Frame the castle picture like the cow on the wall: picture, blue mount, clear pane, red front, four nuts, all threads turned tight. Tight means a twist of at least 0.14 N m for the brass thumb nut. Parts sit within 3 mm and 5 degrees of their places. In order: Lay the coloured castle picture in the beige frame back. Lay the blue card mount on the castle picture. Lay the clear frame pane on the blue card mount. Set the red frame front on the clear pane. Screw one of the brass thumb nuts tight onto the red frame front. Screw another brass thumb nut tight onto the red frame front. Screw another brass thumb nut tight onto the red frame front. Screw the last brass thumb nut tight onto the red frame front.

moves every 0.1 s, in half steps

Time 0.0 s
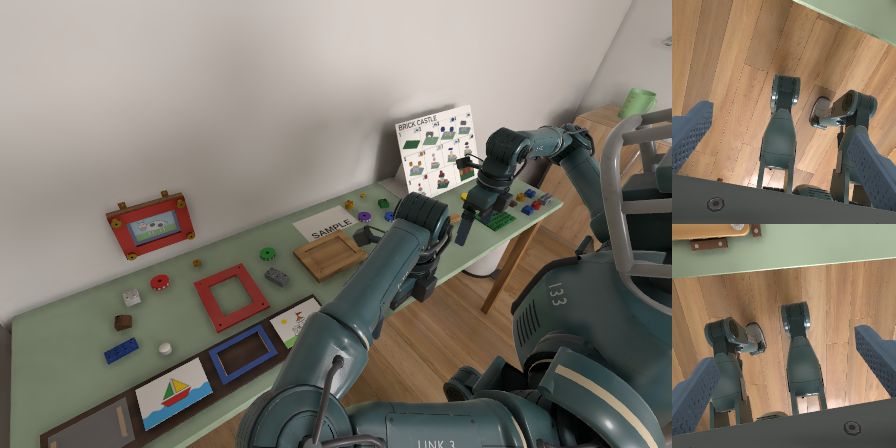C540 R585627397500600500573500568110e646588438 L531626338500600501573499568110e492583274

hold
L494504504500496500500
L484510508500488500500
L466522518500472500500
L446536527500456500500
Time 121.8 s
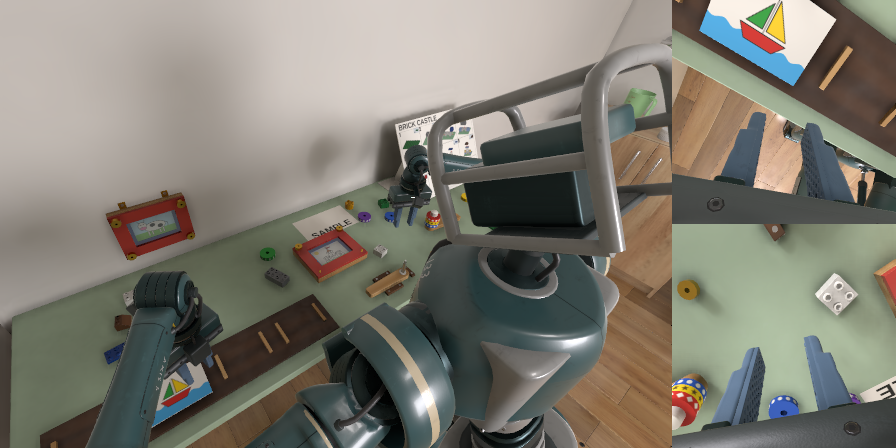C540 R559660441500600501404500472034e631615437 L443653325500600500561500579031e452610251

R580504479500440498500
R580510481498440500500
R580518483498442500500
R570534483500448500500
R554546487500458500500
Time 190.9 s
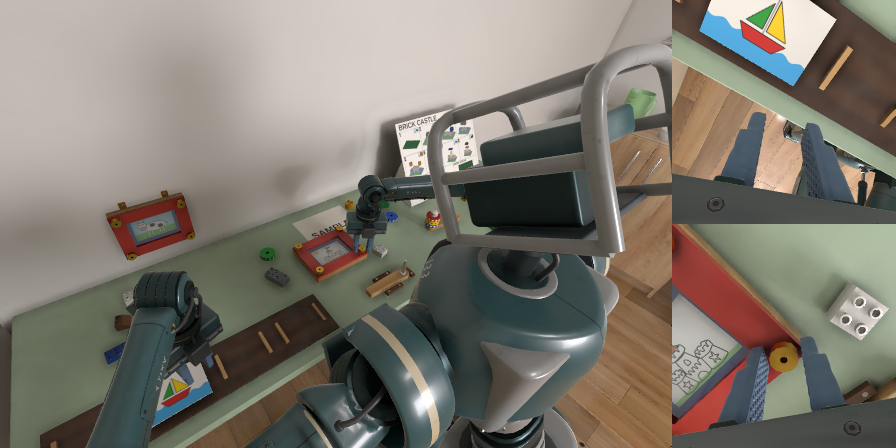C540 R527677430498600500598502519028e602621440 L443653325500600500561500579031e452610251

R500500500502380498500
R500500500502384498500
R498498500502402500500
R500500500502430500500
R500500500500462500500
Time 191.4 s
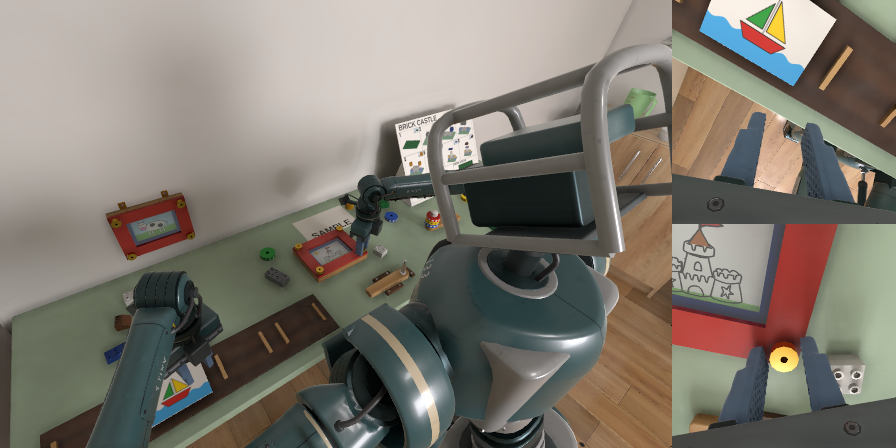C540 R527677430499600501544500590028e601619440 L443653325500600500561500579031e452610251

R500500500
hold
hold
R500500500500524500481
R500500500500550500500
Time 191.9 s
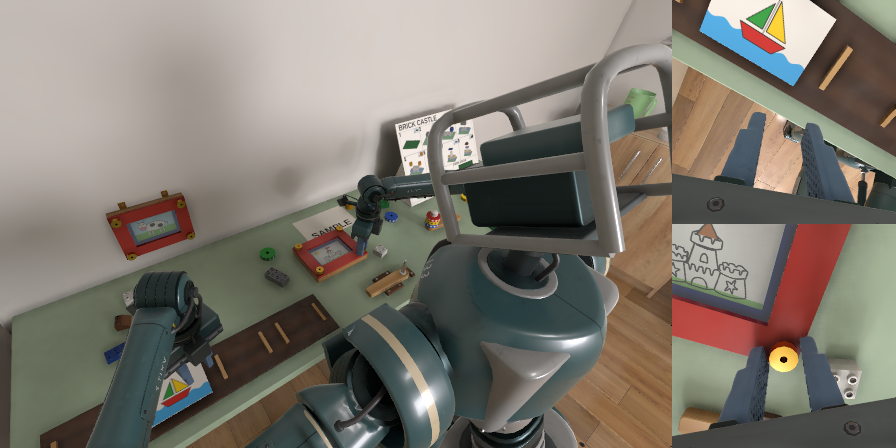C540 R527677430498600500544501590023e602619440 L443653325500600500561500579031e452610251

R500500500500578500500e500498500
R500500500498598500500
R500500500498608500500
R500500500498610500500
R500500498498610502500
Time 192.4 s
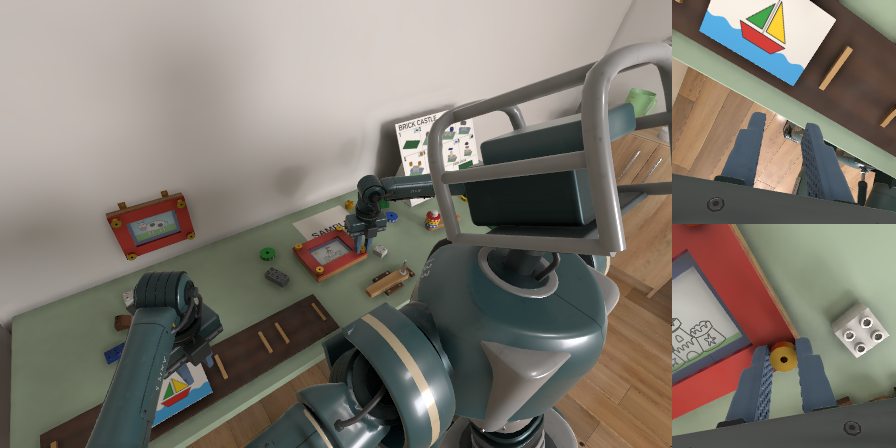C540 R527677430499600501597501524021e601620440 L443653325500600500561500579031e452610251

R500500498498612502500
R500500498498610502500
R500500500498610502500
R500500500498610500500
R500502500498606500500
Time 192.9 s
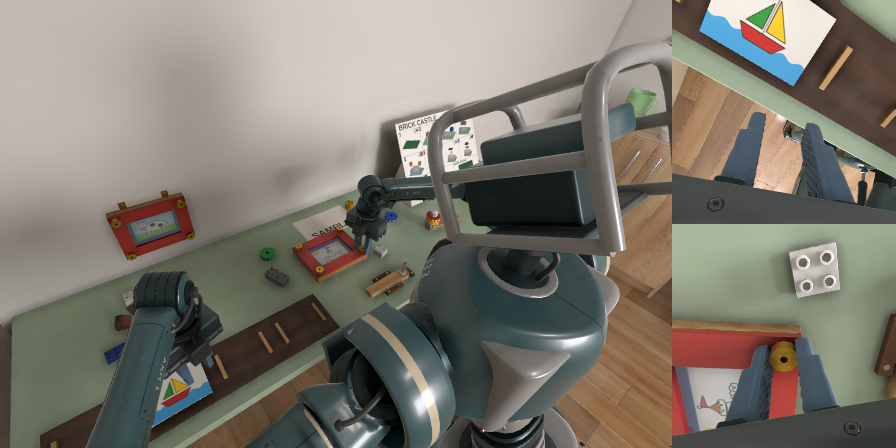C540 R527677430499600500571501430021e601623440 L443653325500600500561500579031e452610251

R498502500498582500500
R498502500498552500500
R498500500500540502500
R498500500500538502500
R498500500500536502500
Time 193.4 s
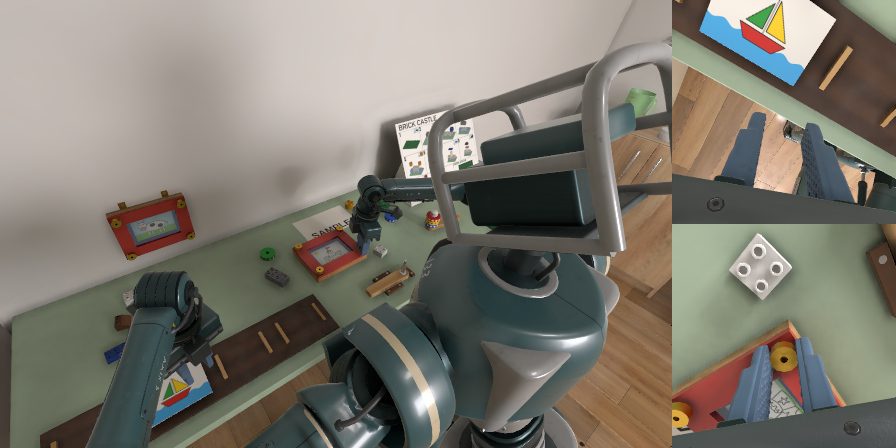C540 R527677430499600500524500403021e601624439 L443653325500600500561500579031e452610251

R498500500500540500500
R500502500498566500500
R500502500498594500500
R500502500498608500500
R500502500498606500500
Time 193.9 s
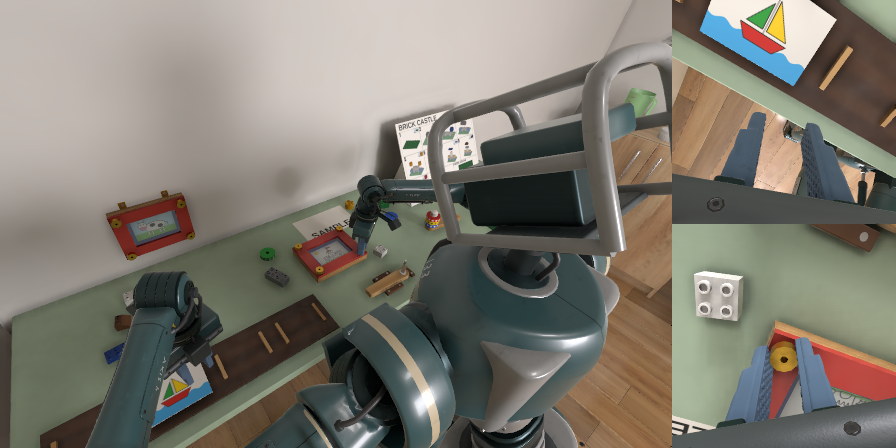C540 R527677430499600500457500410021e601627439 L443653325500600500561500579031e452610251

R500502500498572500500
R500500500500538500500
R500500500500522500500
R500500500500518500500
R500500500500518502500
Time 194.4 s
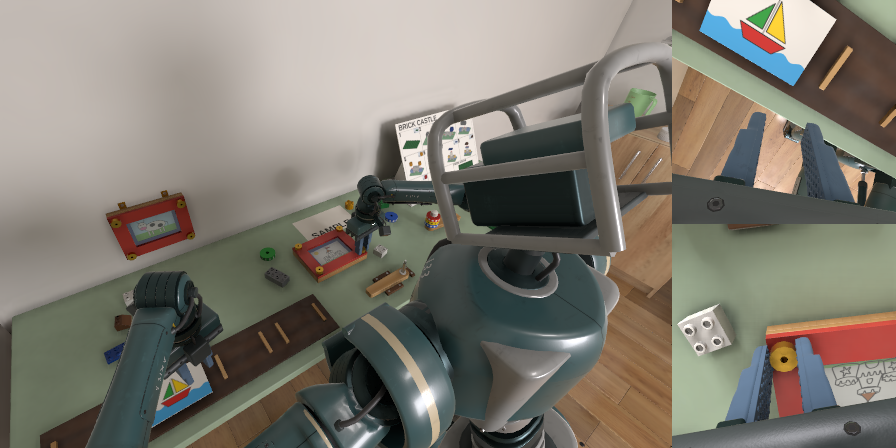C540 R527677430499600500424499435021e601628438 L443653325500600500561500579031e452610251

R500502500500520502500
R500502500498530500500
R500502500498540500500
R500504500498546500500
R500504500500546500500
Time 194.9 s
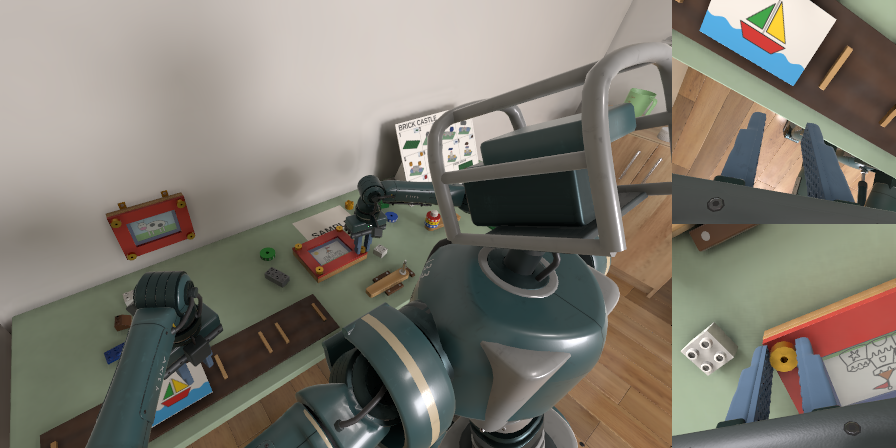C540 R527677430499600500410499457021e601629438 L443653325500600500561500579031e452610251

R500504500500546500500
R500504500498548500500
R500504500498546500500
R500504500500546500500
R500504500500548500500
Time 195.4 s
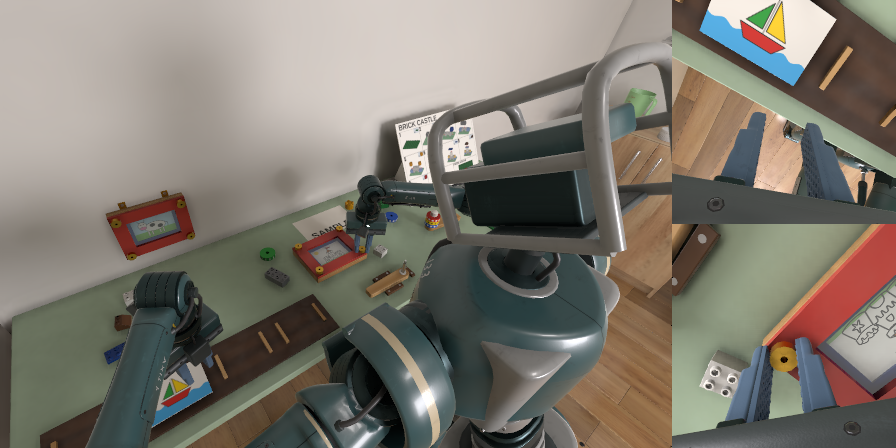C540 R527677430499600500400499503021e601631437 L443653325500600500561500579031e452610251

R500504500500546500500
R500504500498546502500
R500504500498546502500
R500504500500548500500
R500504500500546500500e500502500
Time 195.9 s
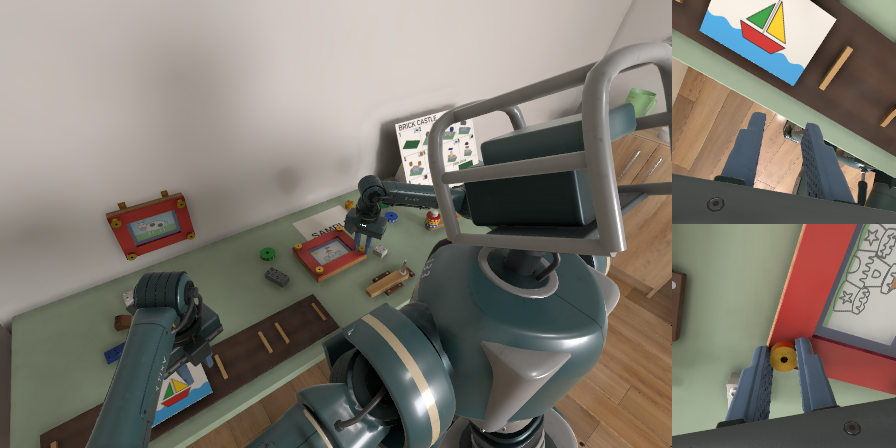C540 R527677430499600500411499545021e601633437 L443653325500600500561500579031e452610251

R500500500500496500500
hold
hold
hold
hold
R500504500500504500500
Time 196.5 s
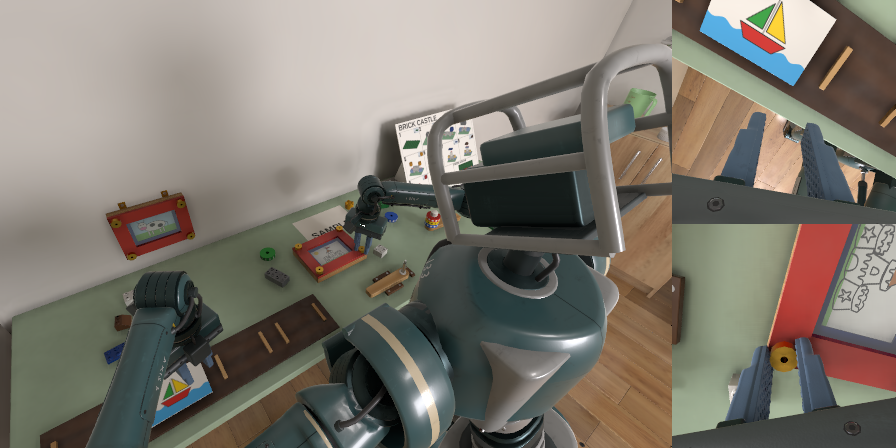C540 R527677430499600500410499544021e601632437 L443653325500600500561500579031e452610251

R500508500500512500500
R500508500500520500500
R500508500500524500500
R500508500500518500500
hold
